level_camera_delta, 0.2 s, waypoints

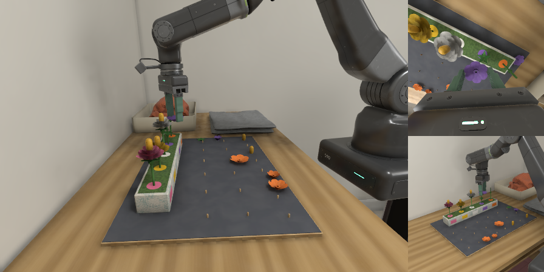R -94 156 654, 0 100 0, -52 0 85, 55. Camera 309, -1 33 95, 100 3 0

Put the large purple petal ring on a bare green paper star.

R477500509500500500499
